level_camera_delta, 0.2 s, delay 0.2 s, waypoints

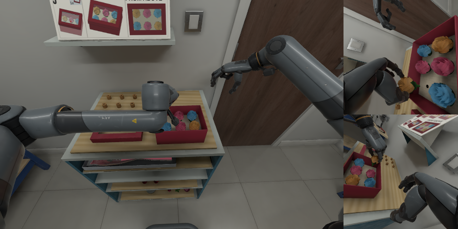R 225 323 497, -15 99 8, -85 -17 50, 66, tips 17 5 123, 27 88 125, 6 88 125, -13 40 66. L -30 373 430, -32 87 38, -60 13 -79, 24, tips 17 -18 123, 26 -72 125, 6 -45 64, -14 -43 56. Base. Head -2 45. Camera 523, 0 71 71, 100 0 0

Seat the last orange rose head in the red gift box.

R500500501501500500499t500500500i500500500m500500500r500500499 L501516500500500500484t502489498i499511498m500500500r500501500 B500500500 E502500
